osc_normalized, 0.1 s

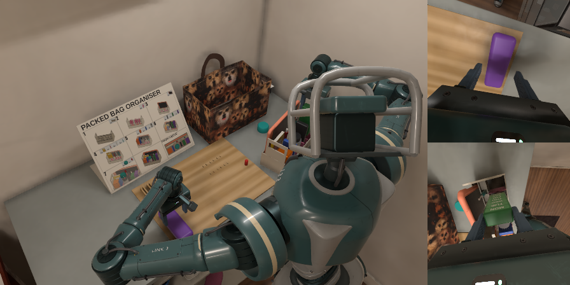R 440 -434 216, -1 -1 -100, -95 -32 1, 55. L 381 241 93, 0 0 -100, -9 100 0, 71. Base. Camera -213 490 1102, 58 -40 -72, -56 -83 1

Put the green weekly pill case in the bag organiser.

[0.000, 0.002, -0.036, 0.000, 0.000, 0.000, 0.17, 0.002, 0.001, -0.054, 0.006, -0.002, -0.007, -0.29, 0.000, 0.000, 0.000]
